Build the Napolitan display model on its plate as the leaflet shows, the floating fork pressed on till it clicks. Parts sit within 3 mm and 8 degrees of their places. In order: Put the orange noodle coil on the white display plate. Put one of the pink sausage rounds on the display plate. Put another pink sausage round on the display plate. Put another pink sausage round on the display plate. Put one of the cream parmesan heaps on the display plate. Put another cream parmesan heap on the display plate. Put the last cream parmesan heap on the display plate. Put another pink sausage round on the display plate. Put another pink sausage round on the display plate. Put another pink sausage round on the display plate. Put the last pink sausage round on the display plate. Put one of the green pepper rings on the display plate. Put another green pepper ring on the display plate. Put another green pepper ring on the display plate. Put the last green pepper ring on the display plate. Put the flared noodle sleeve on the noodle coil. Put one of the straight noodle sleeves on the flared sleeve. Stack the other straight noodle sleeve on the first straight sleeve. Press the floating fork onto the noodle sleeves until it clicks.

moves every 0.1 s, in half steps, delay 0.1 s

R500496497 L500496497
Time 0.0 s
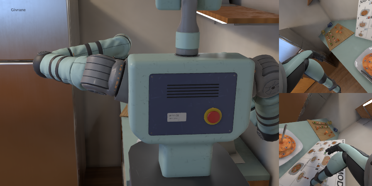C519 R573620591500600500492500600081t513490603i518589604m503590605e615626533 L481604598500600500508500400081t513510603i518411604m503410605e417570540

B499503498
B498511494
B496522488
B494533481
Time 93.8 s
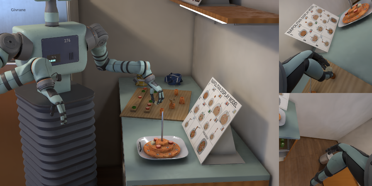C519 R421624549500600500564500423081t513490603i518589604m503590605e337602550 L521661693500600500415500553015t513476604i518448606m503449606e446625750

L500490394e548550433
L500490394500496500500
L500488397
L500488397497496500500
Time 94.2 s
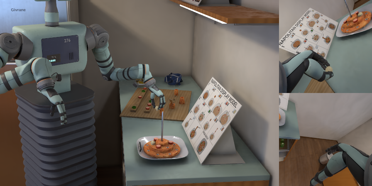C519 R421624549500600500564500423081t513490603i518589604m503590605e337602550 L521660670500600501413500550015t513476604i518448606m503449606e456636734

L498490395
L498490395500496500500
L501492395
L503492397500496500500
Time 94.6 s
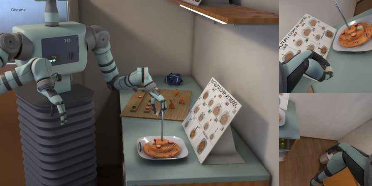C519 R421624549500600500564500423081t513490603i518589604m503590605e337602550 L521658649500600500412500548015t513476604i518448606m503449606e462641717

L506494399
L508498399499496499500
L514504405
L520512413499498499500
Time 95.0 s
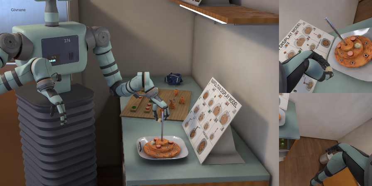C519 R421624549500600500564500423081t513490603i518589604m503590605e337602550 L522658625500600501411499545015t513476604i518448606m503449606e468643695

L520520431499498499500
L518524451
L510524474497498500500
L504520493
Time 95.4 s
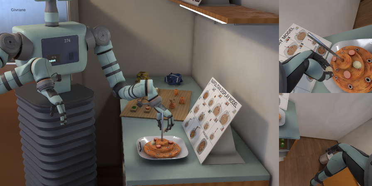C519 R421624548500600500564500423081t513490603i518589604m503590605e336602550 L527663608500600501410499543015t513476604i518448606m503449606e473640682

L500510500
L500502503
hold
hold
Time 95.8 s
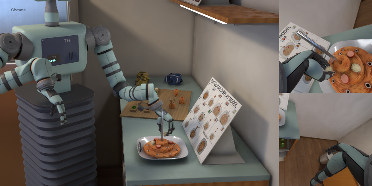C519 R421624549500600500564500423081t513490603i518589604m503590605e336602550 L527666607500600500410500543015t513476604i518448606m503449606e473640682

hold
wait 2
L499498504
hold
hold
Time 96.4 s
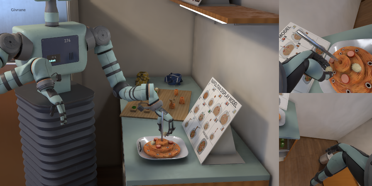C519 R421624549500600500564500423081t513490603i518589604m503590605e336602550 L527666608500600500410500543015t513476604i518448606m503449606e473640683

L499496501t499496499i500503499m501502499
hold
hold
hold
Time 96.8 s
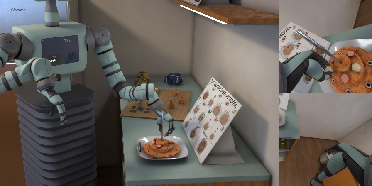C519 R421624549500600500564500423081t513490603i518589604m503590605e336602550 L527666608500600500410500543015t512476604i518448605m504449605e473640683

hold
hold
L500506503
L501514501e509498505
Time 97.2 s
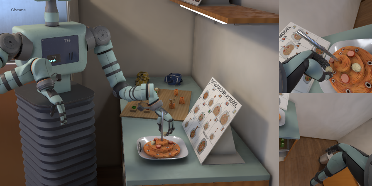C519 R421624549500600500564500423081t513490603i518589604m503590605e336602550 L527666608500600500410500543015t512477604i518449605m504449605e473640683

L501514501t501495499
L500512503
L499510501
L499508501
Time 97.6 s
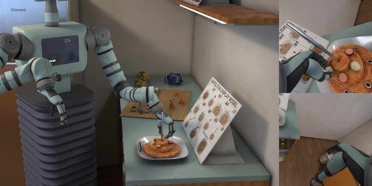C519 R421624549500600500564500423081t513490603i518589604m503590605e337602550 L527670608500600500410500543015t512476604i518449605m504449605e474640684

hold
hold
hold
L499504501
L499508501t501496499i500502499m500501499
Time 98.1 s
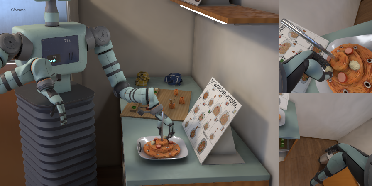C519 R421624549500600500564500423081t513490603i518589604m503590605e337602550 L527671608500600500410500543015t512476604i518448605m504449605e474640684

L500504503t500499500i500501500m500501500
Lt500501500i500499500m500499500
Lt500502500i500499500m500499500
Lt500502500i500498500m500498500
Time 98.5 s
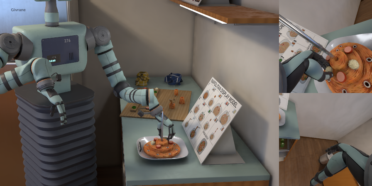C519 R421624549500600500564500423081t513490603i518589604m503590605e337602550 L527672608500600500410500543017t512478605i518448606m504448605e474640684

Lt500503500i500497500m500497500
Lt500504500i500495500m500495500
Lt500502500i500495500m500495500
Lt501500500
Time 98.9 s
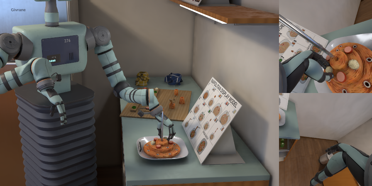C519 R421624549500600500564500423081t513490603i518589604m503590605e337602550 L527672608500600500410500543022t512480605i518445605m504445605e474640684

Lt500499500
hold
L499496501
L499494501
L499482504
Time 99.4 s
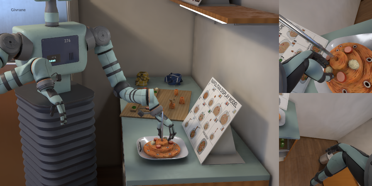C519 R421624549500600500564500423081t513490603i518589604m503590605e337602550 L527672608500600500410500543026t512480605i518441606m504442605e474640684

L496466510
L487454532
L480448557
L477454582500498500500
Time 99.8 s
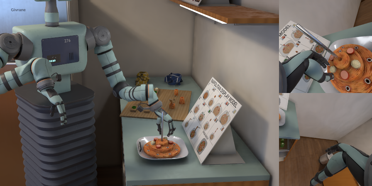C519 R421624548500600500564500423081t513490603i518589604m503590605e337602550 L526666611500600500410500543026t512480605i518441606m504442605e472641686

L479466597501494501500e470514559
L486480604501490501500e469510566
L492490607503486500500m500499500e466508567
L495496606503484500500e465504568
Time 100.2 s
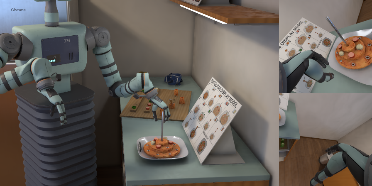C519 R421624549500600500564500423081t513490603i518589604m503590605e337602550 L522658634500600499408500538026t512480605i518441606m504442605e463644703

L497500606501484501500
L499502608500484500500
L500504609500484500500
L502504608501482501500
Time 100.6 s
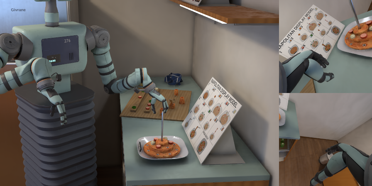C519 R421624549500600500564500423081t513490603i518589604m503590605e337602550 L521658654500600499404500528026t512480605i518441606m504441605e457644715

L500504606503482500500
L500504606501484499500e460474570
L502504605500484500500t500501500e462470568
L502502605500482500500e460468558
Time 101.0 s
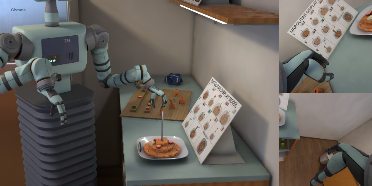C519 R421624549500600500564500423081t513490603i518589604m503590605e337602550 L522660681500600500401500514027t512480605i518441606m504441605e446637734

L500502606503482500500
L499504605503484500500
L499504605500484500500i500499500
L500504606500482500500
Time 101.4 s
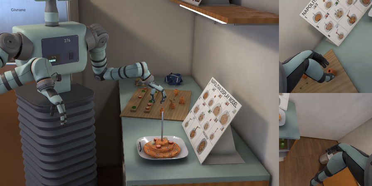C519 R421624549500600500564500423081t513490603i518589604m503590605e337602550 L522661704500600500400500501027t512481605i518441606m504441605e437630745

L502504605501482499500
L500504606501482499500
L499502605500482500500m500499500
L499502605500484500500
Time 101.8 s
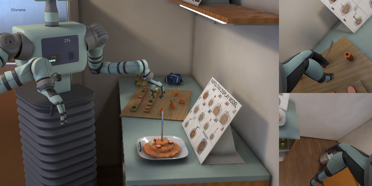C519 R421624549500600500564500423081t513490603i518589604m503590605e337602550 L523662728500600499401500488028t512481605i518440606m504441605e430622752

L500504603501484499500
L500504603503482500500
L502502605503482500500
L502502605501484499500
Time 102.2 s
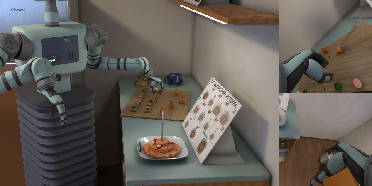C519 R421624549500600500564500423081t513490603i518589604m503590605e337602550 L523664748500600500403499476028t512481605i518440606m504440605e428618756

L500504603501484499500
L500504603500482500500
L500502603500482500500t500501500i500499500
L500502603503484500500
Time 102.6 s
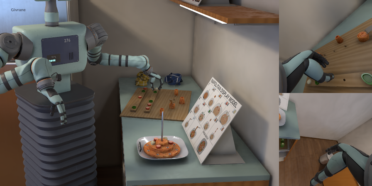C519 R421624549500600500564500423081t513490603i518589604m503590605e337602550 L524665772500600499407499464028t512481605i518440606m504440605e429613760

L500504603503484500500
L500508598501484499500
L501510591501484499500
L500510576501486501500
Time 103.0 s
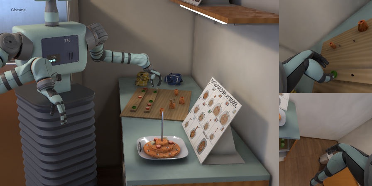C519 R421624549500600500564500423081t513490603i518589604m503590605e337602550 L524667797500600499413500451029t512482605i518439606m504440605e436608764

L501514558501490501500
L500514535503494500500
L499514518
hold
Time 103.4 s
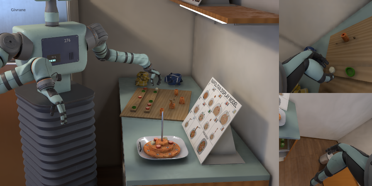C519 R421624549500600500564500423081t513490603i518589604m503590605e337602550 L524670809500600499416500446029t512482605i518439606m504440605e441608764

hold
hold
hold
hold
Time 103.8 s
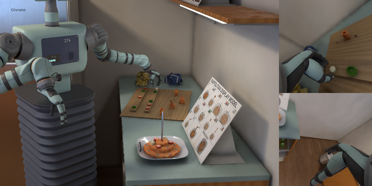C519 R421624549500600500564500423081t513490603i518589604m503590605e337602550 L524671810500600500416500446029t512482605i518439606m504440605e442608764

L501498496
hold
hold
L499496499500498500500
hold
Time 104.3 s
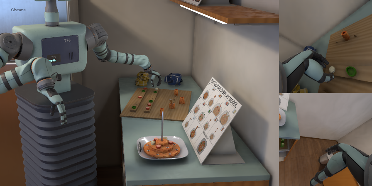C519 R421624549500600500564500423081t513490603i518589604m503590605e337602550 L524671809500600500416500446029t512482605i518439606m504440605e442609764

hold
hold
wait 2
L506504503
L510514507t500499500i500501500m500501500
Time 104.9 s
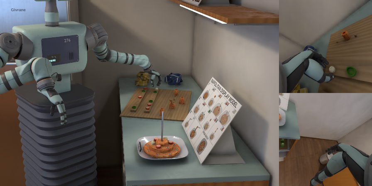C519 R421624549500600500564500423081t513490603i518589604m503590605e337602550 L524671809500600500417500445029t512482605i518439606m504440605e442609764

L509520505
L504522501
L500516500t500499500i500502500
L500510500i500501500
